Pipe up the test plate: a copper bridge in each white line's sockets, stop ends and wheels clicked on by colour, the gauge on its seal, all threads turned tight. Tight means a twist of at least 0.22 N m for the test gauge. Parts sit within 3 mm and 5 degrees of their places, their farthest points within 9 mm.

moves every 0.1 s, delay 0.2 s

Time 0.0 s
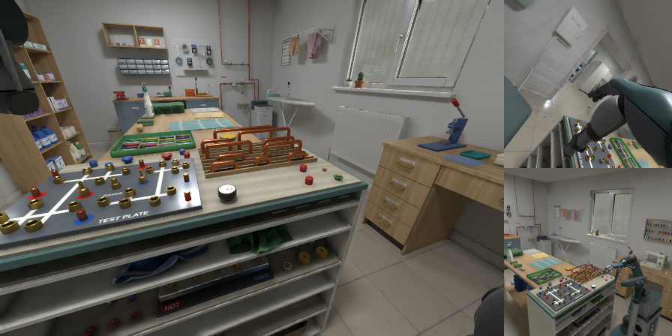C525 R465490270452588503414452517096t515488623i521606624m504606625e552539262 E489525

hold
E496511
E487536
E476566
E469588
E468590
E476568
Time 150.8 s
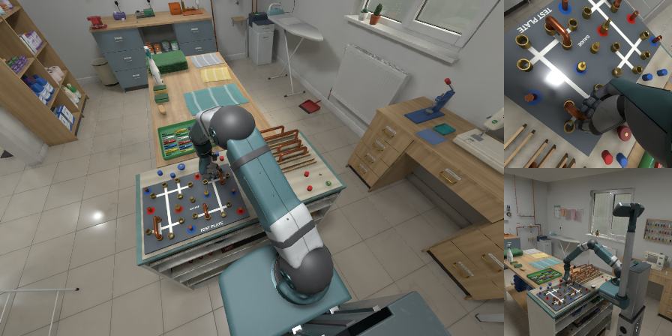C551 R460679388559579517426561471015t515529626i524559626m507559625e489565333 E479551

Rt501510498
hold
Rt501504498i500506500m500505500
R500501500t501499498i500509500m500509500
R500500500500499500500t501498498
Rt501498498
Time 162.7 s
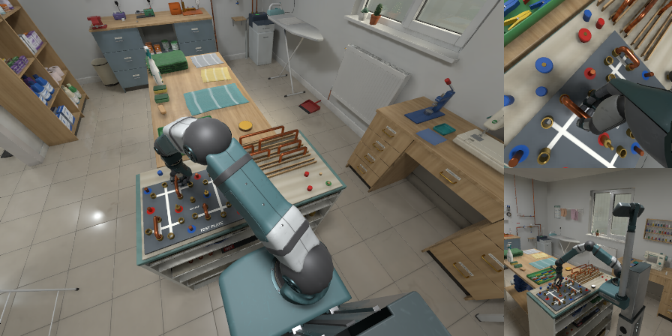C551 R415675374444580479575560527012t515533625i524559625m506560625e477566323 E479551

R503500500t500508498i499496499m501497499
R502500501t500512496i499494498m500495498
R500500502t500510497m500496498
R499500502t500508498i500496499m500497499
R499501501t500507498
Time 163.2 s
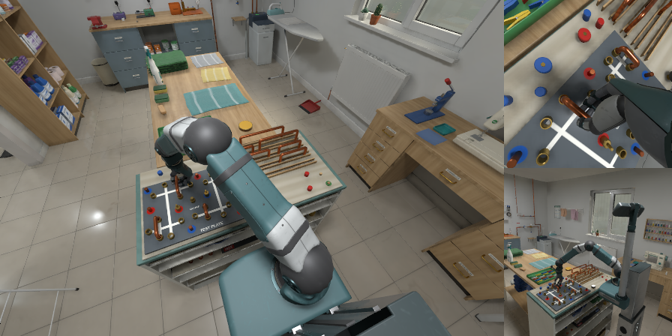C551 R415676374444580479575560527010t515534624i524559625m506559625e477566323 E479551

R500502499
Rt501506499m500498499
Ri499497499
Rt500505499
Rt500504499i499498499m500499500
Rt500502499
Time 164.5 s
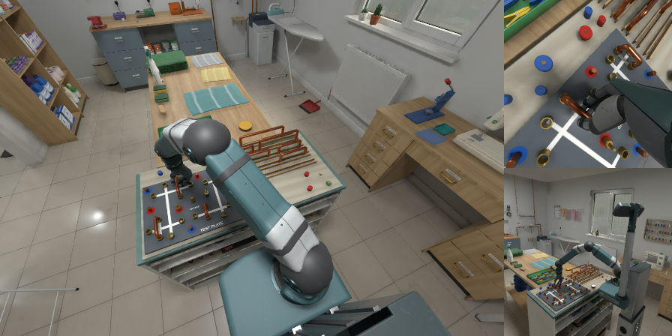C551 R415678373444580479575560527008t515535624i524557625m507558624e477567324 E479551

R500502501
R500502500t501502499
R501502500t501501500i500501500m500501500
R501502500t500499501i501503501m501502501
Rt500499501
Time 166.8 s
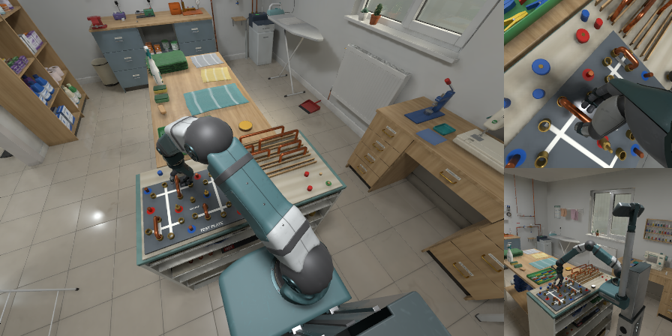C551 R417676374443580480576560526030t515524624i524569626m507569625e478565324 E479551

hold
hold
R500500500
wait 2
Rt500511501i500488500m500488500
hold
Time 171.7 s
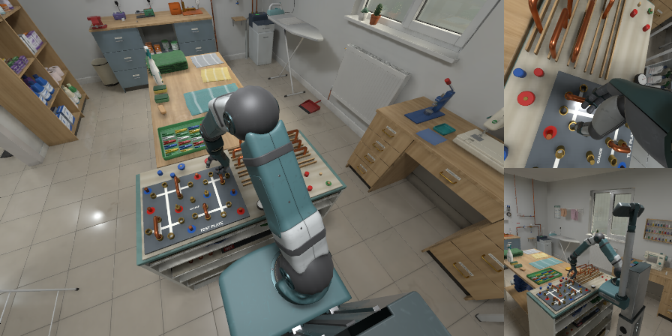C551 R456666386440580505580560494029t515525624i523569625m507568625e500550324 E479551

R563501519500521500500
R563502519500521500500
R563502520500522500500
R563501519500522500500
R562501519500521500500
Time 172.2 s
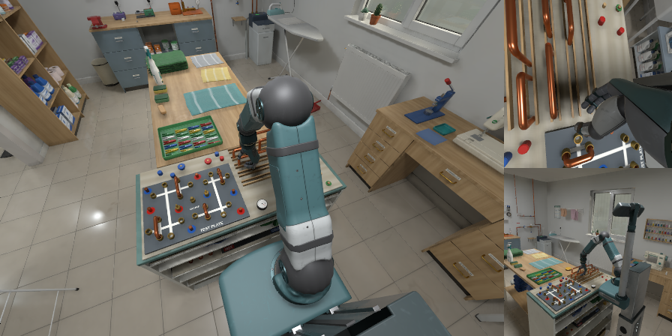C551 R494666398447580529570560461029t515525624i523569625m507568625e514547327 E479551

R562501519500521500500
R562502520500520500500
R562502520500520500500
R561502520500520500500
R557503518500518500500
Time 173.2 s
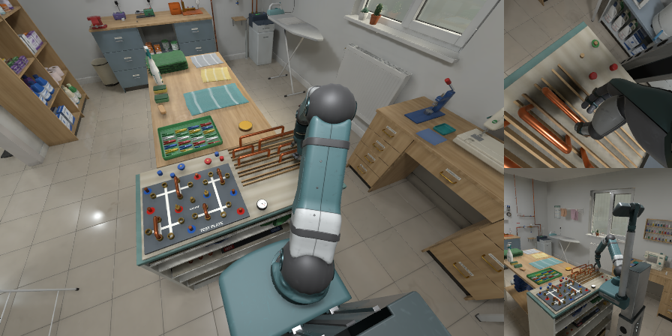C551 R555669416477580555531560426029t515525624i523569625m507568625e540556337 E479551

R502503501
hold
hold
hold
hold
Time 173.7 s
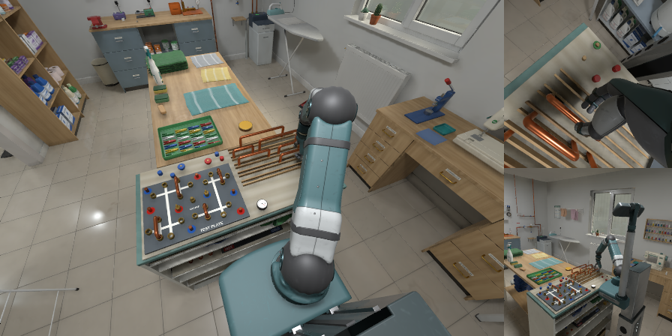C551 R558671417479580556528560425029t515525624i523569625m507568625e542558339 E479551

R499502501
R499504503
R498507505
R498509506
R497510507
R498509506t500505500i500496500m500496500
R498506504t500510500
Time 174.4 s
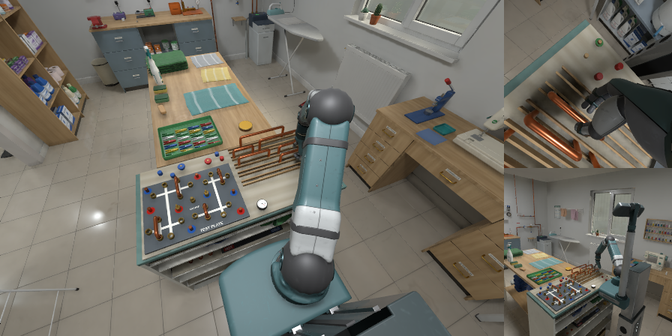C551 R557673419479580556528560425029t515525624i523569625m507568625e542561341 E479551

R499503502t500504500i500495500m500496500
R499501501t500503500i500495500m500496500
Rt500502500i500495500m500496500
Rm500496500
Rt500503500m500499500
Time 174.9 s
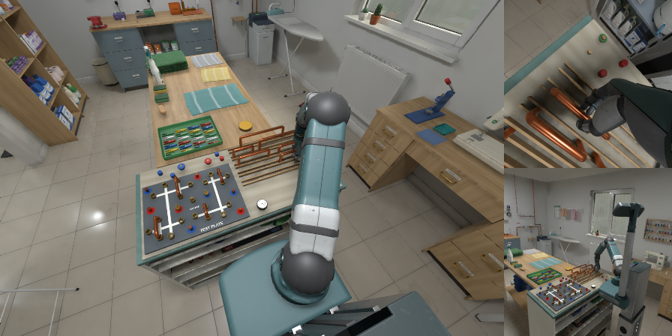C551 R556676421479580556528560425018t515531624i523564625m506564625e542563343 E479551

Rt501514495i499493497m499494497
Rt503525490i498488495m499489495
Rt503522491
R500495500t502520492i498488496
R500489500
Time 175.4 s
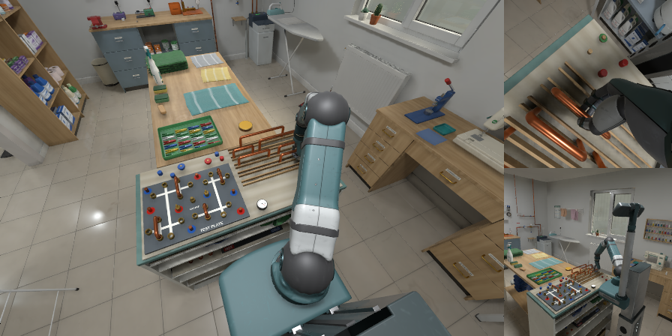C551 R556676421479580556528560425010t515535623i523560625m506560624e542563343 E479551

R500483500500499500500t502519493
R499480499500496500500t502517493i499489496m500491496
R492483493500491500500t502515495i499491497m500492497
R483488486500485500500t501514495m500493497
R474491479500479500500t501513496i499492498
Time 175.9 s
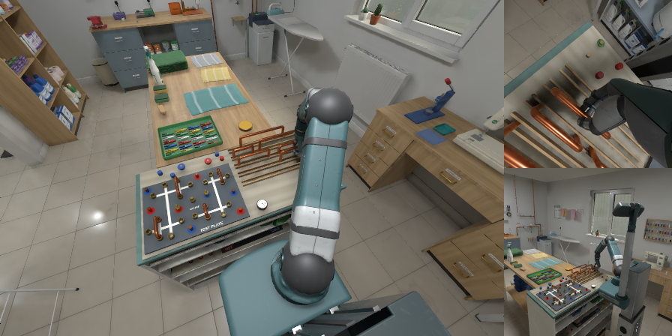C551 R556670421477580555530560426010t515535623i523560625m506560624e542560341 E479551

R469492474500475500500t501512496i499493497m499494497
R465493472500473500500t501511497i499493498m499494498
R464494472500471500500t501510497i499494498m499495498
R464494472500471500500t501511496
R464494472499471500500m500495498
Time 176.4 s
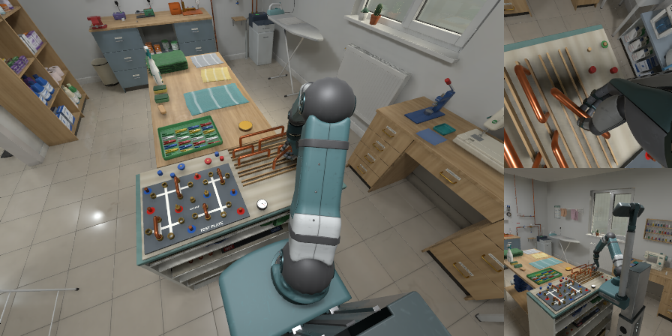C551 R541665410458580543556560443010t515534624i524559625m506560625e536550332 E479551

R464494473499471500500t501510497i499495498
R464495474500471500500t501511497i498494498
R465495474500472500500t501513496i498493498m500494497
R466494474499472500500t502514495i498492497m499493497
R466494475499471500500
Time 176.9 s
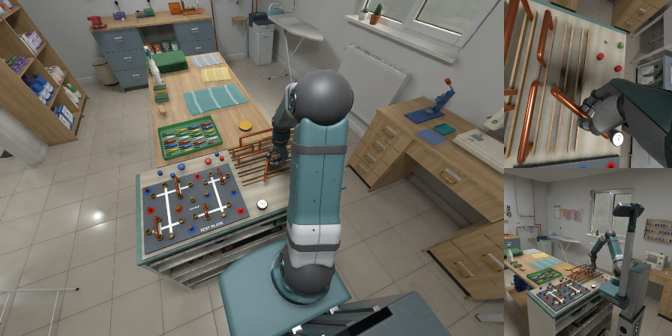C551 R519662393441580512578560484011t515534624i524559625m506560625e529543323 E479551

R466495476500471500500t501513496
R466495476500471500500
R466495476500471500500t502515495i499491497m500493497
R467495477500472500500
R467494478500472500500
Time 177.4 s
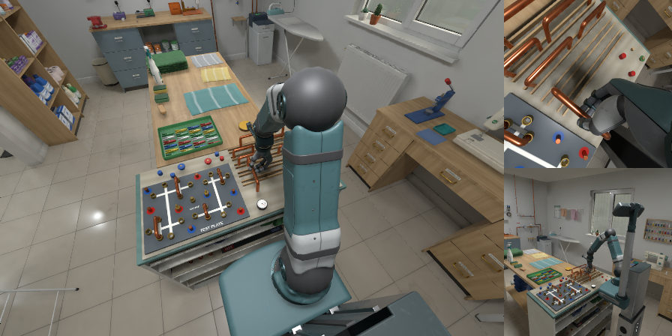C551 R500659378443580480575560526010t515534624i523559625m506559625e522539316 E479551

R467494477499471500500
R467495477499471500500
R468496478500472500500t501514496i499493498
R468495478500472500500
R468495478500472500500
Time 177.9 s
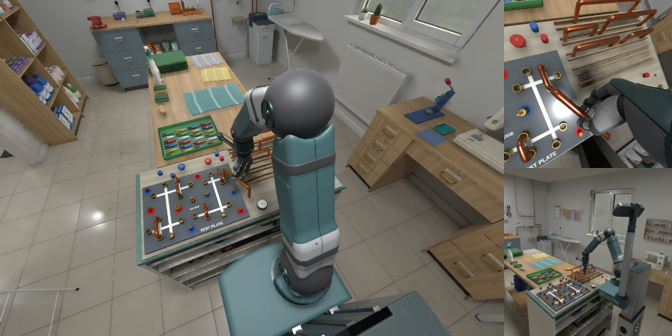C551 R483657365462580453552560561010t515534624i523559625m506559625e516537310 E479551

R469497479500471500500t501512496m500494498
R470499479500471500500t501511497i499494498m500495498
R471501480500472500500t501509497
R472505481500473500500t501508497i499495498m500496498
R475508483500473500500t501507498
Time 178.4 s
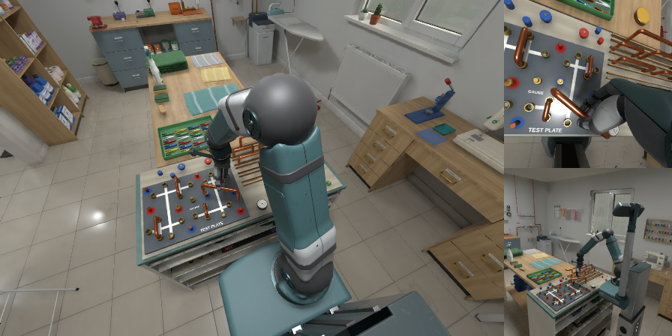C551 R467655353491579440513561578010t515534624i524559625m506560625e509537307 E479551

R480512486500476500500i499496499
R486514490500480500500t501511496i499494498m499495498
R492515494500485500500t501513496
R496514497500490500500i499493498m500494498
R499511499500494500500t501513496
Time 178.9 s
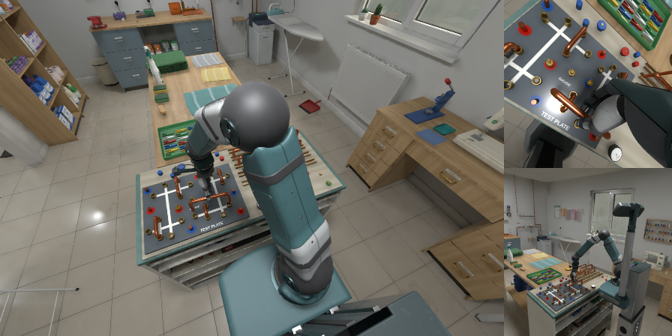C551 R457661346517579441478561576011t515534624i523559625m506560625e501540308 E479551

R500507500500497500500
Rt501512496
Rt501511497
Rt501510497i499494498m499494498
Rt501509497m499495498
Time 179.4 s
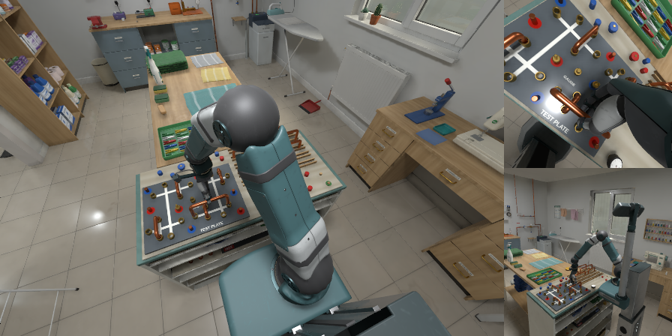C551 R457665345522579443472561574010t515534624i523559625m507560625e498542310 E479551

Ri499495498
Rt501508498m500496498
hold
Rt501510497m500495498
R500500500
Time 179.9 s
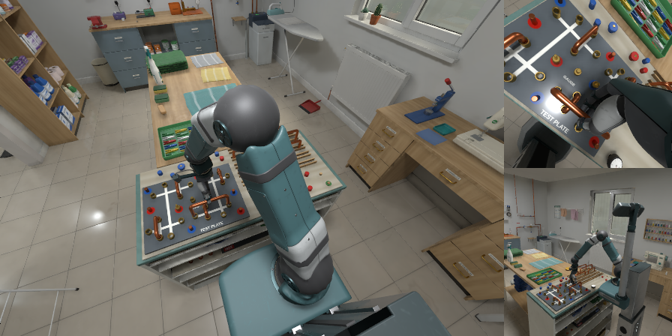C551 R457665345522579443472561574011t515533624i523559625m507560625e498542310 E479551

R501504501
R502508501499500499500
R501508501
R500506500
R500503500
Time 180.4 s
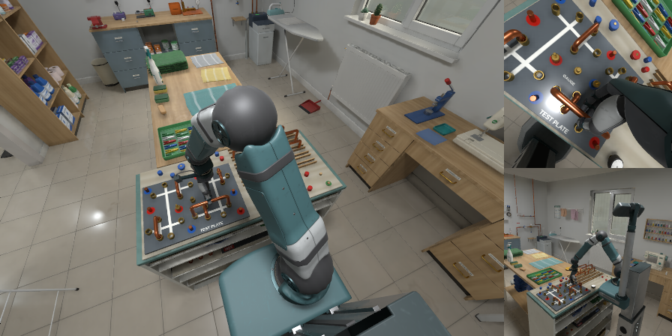C551 R457667346522579443473562574011t515534624i523559625m507560625e497543311 E479551

R501502500
R501501501500501500500
R501501501
R500501501
R499501501
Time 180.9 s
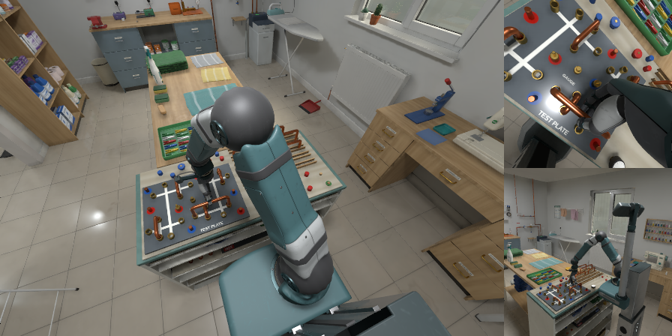C551 R457669346522578442473562574011t515534624i523559625m507559625e496544312 E479551

R499500500
R499500499500499500500
R501501498
hold
R502500500500501500500
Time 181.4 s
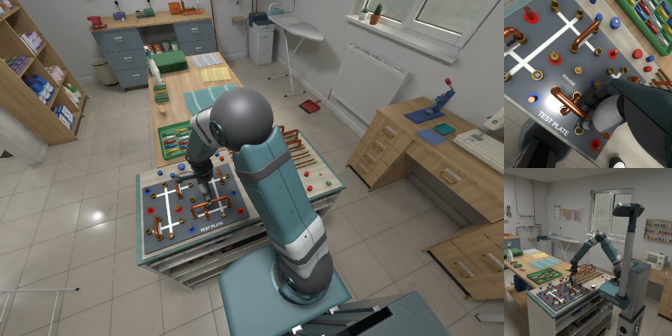C551 R457669346523578442473562573011t515534624i523559625m507559625e496544312 E479551

R502500502
R501500502
R499501501
R498501500
R499501499500499500500
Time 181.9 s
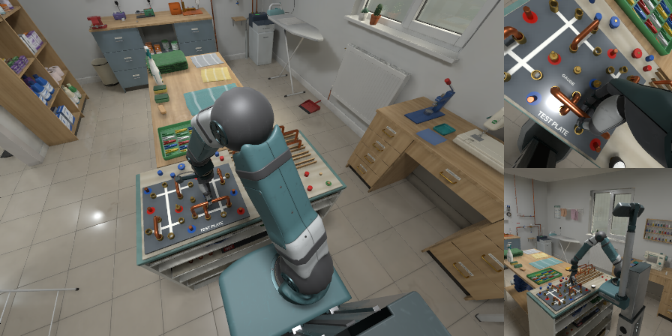C551 R457669346522578442473562574011t516533624i523559625m507559625e496544313 E479551

R500501499
R501501500
R501501500
R501501500500501500500
hold
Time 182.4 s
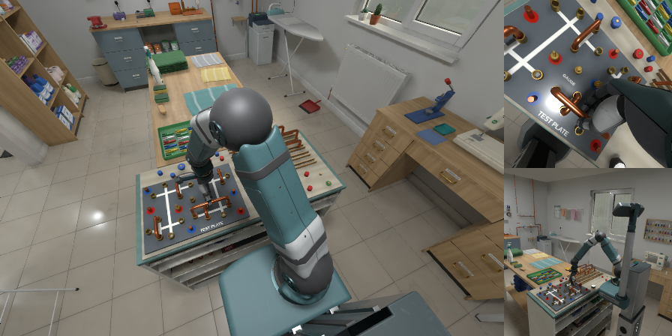C551 R457670346523578442473562573011t515533624i523559625m507559625e495545313 E479551

hold
R500501499
R500502499500499500500
R500503499
R500503500
R500503501
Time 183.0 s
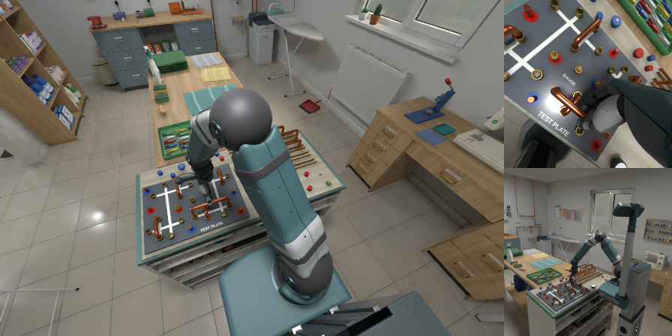C551 R457671346523578442473562574011t515534624i523559625m507559625e495545313 E479551

R500503501
R500503500
R500502499
R500502499
hold
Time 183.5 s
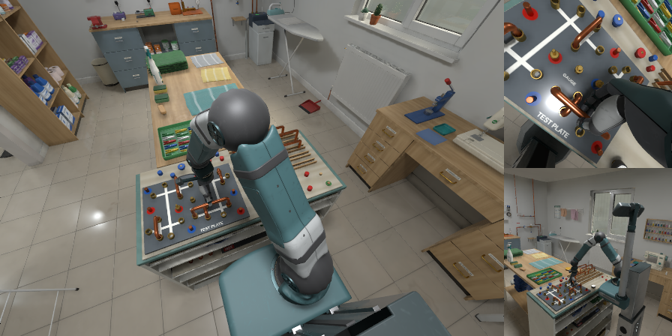C551 R457672346523578442473562573011t515533624i523559625m507559625e494546314 E479551

R501502500
hold
Rt501512497i500496499m499495498
R500502500t501513496
hold
Rt501512496m500496498
hold
Rt501511497i499497499
Rt501508498i500498500m499498499
R500501500t500503500i500499500m500499500
R500500500t500499500i500501500m500501500
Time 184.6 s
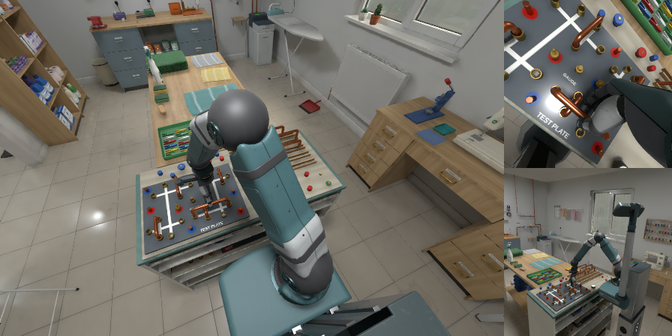C551 R457673346523578442473562573010t515533624i524558625m507558624e494546314 E479551

R500499500t500497500i500503500m500503500
R500497501t500496500i500505500m500505500
R499495504t500494500i500507500m500508501
R498492506500501500500t500496500i500506500
R499486509500505500500t500498500
R501482512501511500500
R508486516501521500500
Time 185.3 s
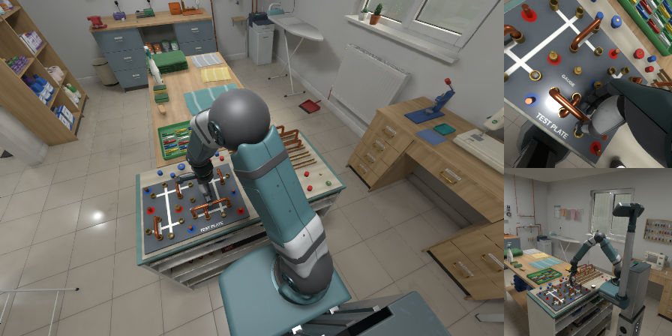C551 R456671347522578442473562574025t515526624i524566625m507567625e495545314 E479551

R515494520500530500500t500499500i500502500m500501500
R520498523500534500500
R522499524500536500500i500501500
R523500523500537500500
R523501523500537500500
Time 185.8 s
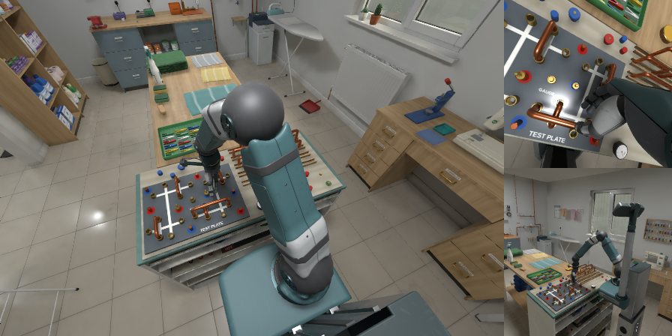C551 R460665355501579438501562579028t515525624i524568625m507568625e501543315 E479551

R522501524501536500500
R522501524501536500500
R523501524500536500500
R523501525500536500500
R522501525500537500500
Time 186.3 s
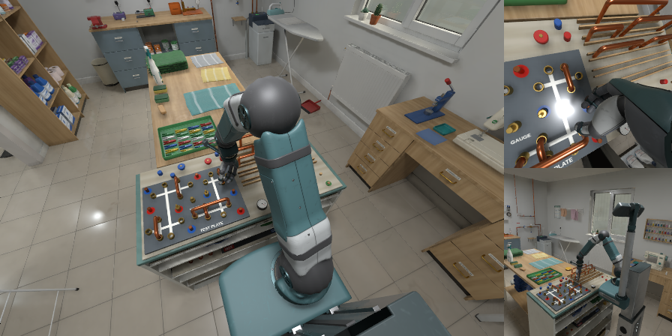C551 R472666370459580455555561558029t515525624i524569625m507569625e508543318 E479551

R522501524500537500500
R522501524501536500500
R522502525501536500500
R521502526500537500500
R521501526500537500500
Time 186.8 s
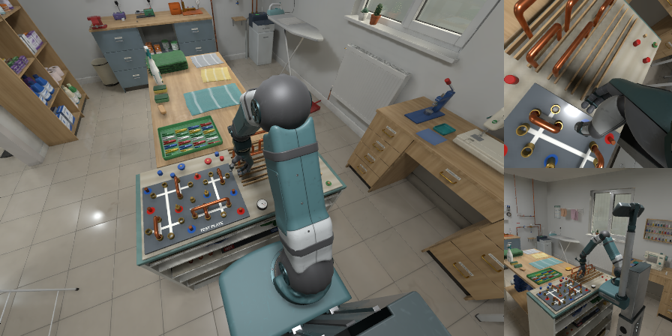C551 R483666384441580491579560511029t515525624i524569625m507569625e513544323 E479551

R521501526501537500500
R521501526501537500500
R521501527500537500500
R520503527500536500500
R517503525501534500500
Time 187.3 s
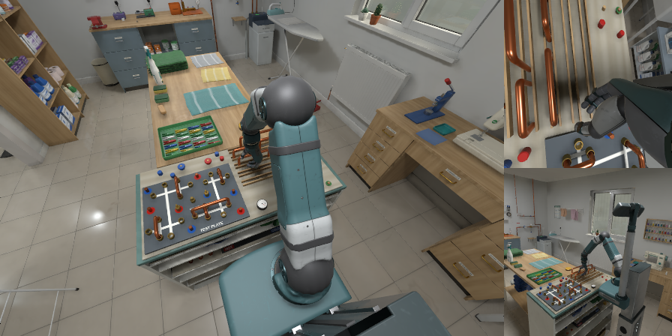C551 R494667398447580527571560463029t515525624i524569625m507569625e516548328 E479551

R515504521501530500500
R511505515500523500500
R506505509500516500500
R502505504500509500500
R500504501500505500500
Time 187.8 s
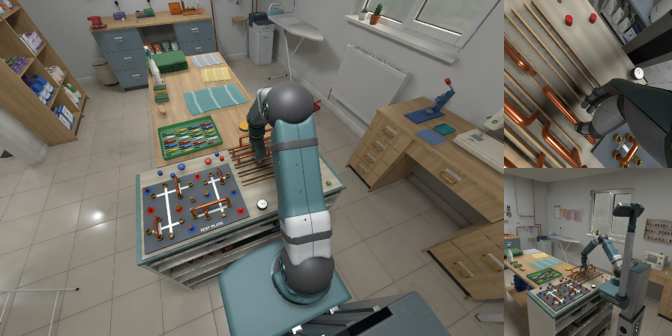C551 R505668412472580553537560429029t515525624i524569625m507569625e518554335 E479551

hold
hold
hold
hold
hold
R500502501
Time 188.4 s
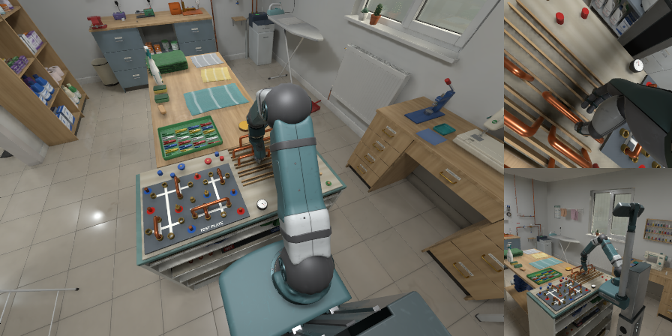C551 R506670413479580556528560425029t515525624i524569625m507569625e518555337 E479551

R499505503
R498508506
R497510507
R497510507
R498508506t500505500i500495500m500495500
R498506504
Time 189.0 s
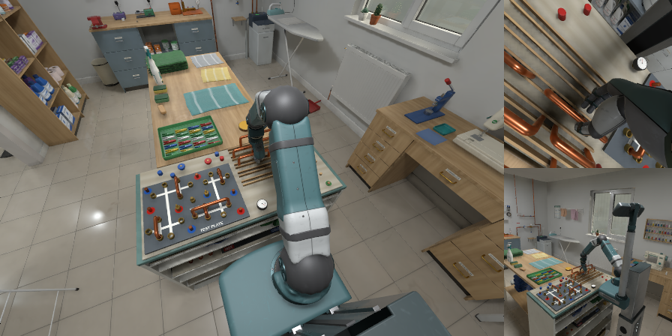C551 R505673415479580556528560425029t515525624i524569625m507569625e517558339 E479551

R499503503t500505500i500495500m500495500
Rt500504500i500495500m500495500
Rt500504500i500495500m500496500
Rt500504499i500498499m500498499
Rt501514496i499494498m499493497
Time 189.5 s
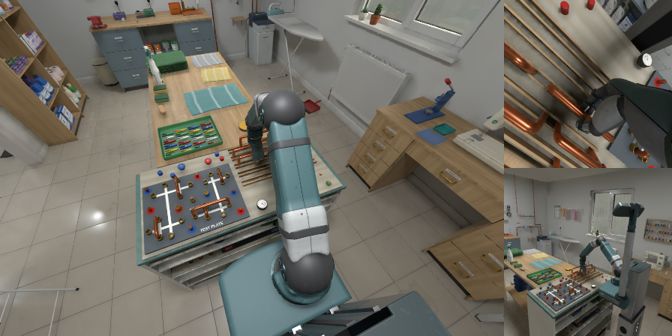C551 R504676418479580556528560425017t515531624i524563625m507562625e517561341 E479551

Rt502517494i498492497m499492496
Rt502518493i498490497m499490496
hold
R500495500t502517494
R500489500
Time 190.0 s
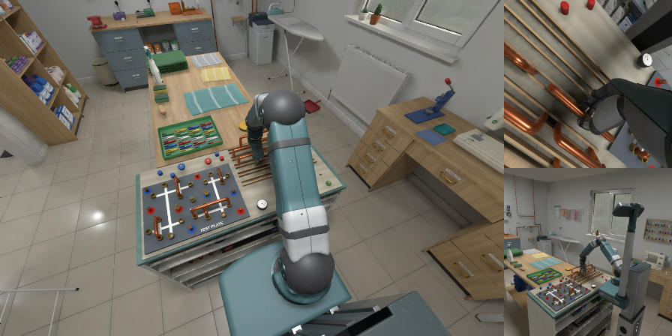C551 R504676417479580556528560425010t515535623i523560625m506560625e516561341 E479551

R500483500501498500500t502516494i499491497m500491496
R500478499501496500500t501514495i499492497m500492496
R498475498500491500500t501513496i499493498m500493497
R494474497500485500500t501512496
R486475494500479500500i499494498m500494497
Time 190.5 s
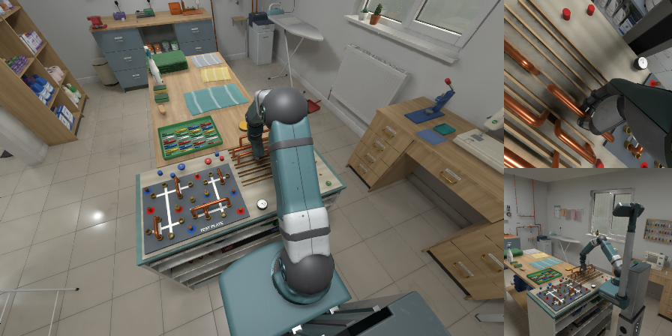C551 R504671417478580556529560426010t515535624i524560625m506559625e517557338 E479551

R479478490500475500500t501511497m500494498
R473482488500473500500t501510497i499495498
R469486486499472500500m499495498
R467490485499471500500
R465491484500471500500t501509497
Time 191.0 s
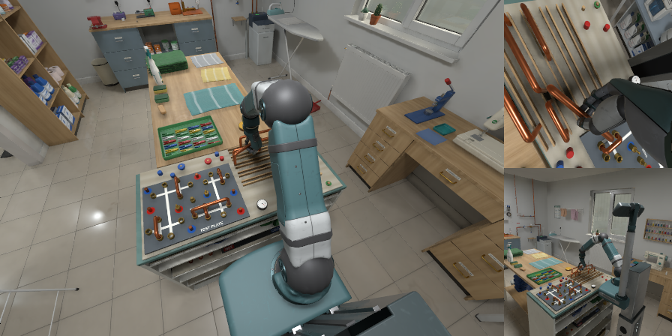C551 R495658413458580543556560443010t515534624i524559625m507560625e515551331 E479551

R464493483500471500500
R463494484500472500500t501510497
R463494485500472500500t501512496i499494498m500494497
R463493484500471500500t501513496
R463493484500471500500i499493498m500493497
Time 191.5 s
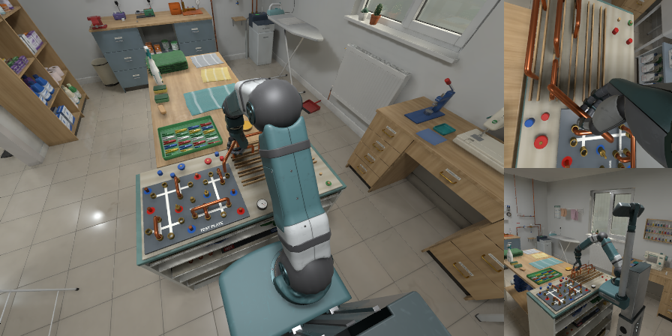C551 R475653404442580515577560479011t515534624i524560625m506559625e509549327 E479551

R462494484500472500500t501514496
R462494484500472500500
R462494484500471500500t501513496
R462494484500471500500t500511496i499494498m500494497
R462494484500472500500t500510497i499495498m500494498
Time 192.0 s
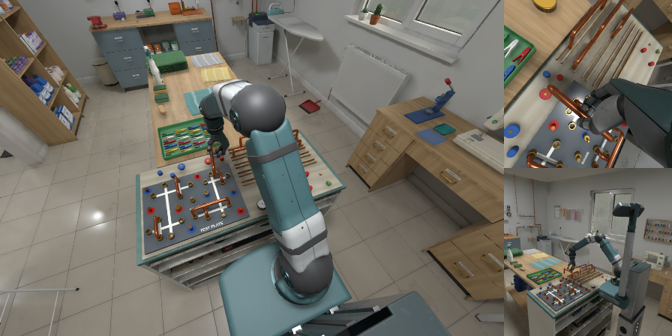C551 R455650394442580483577560521010t515535624i524560625m506560625e502549324 E479551

R461494484501472501500t500509497m500495498
R461494484500471501500m499495498
R461494484500471500500t500508498i499496499
R462495484500472500500t501509497
R463498484500472500500t501510497i499495499m500494498
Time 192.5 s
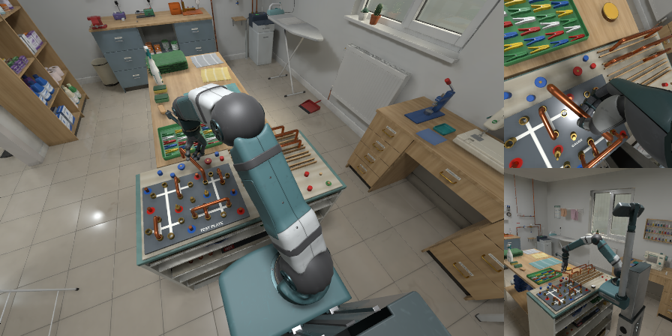C551 R434647385459580456555560558011t515534624i524559625m507560625e492553323 E479551

R465501484500472500500
R468506486500472500500
R470511488500472501500t500508497
R474517489500472501500t500507498m499495498
R479522491500473500500i500496499
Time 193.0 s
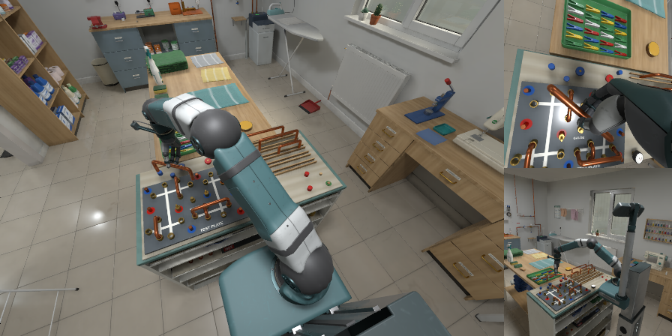C551 R416647376487580441518561577011t515534624i523560625m507560625e481562323 E479551

R486526494500476500500m500496498
R492528496500480501500
R496524498500485501500
R498518499500490501500t500507498
R499512500500494500500
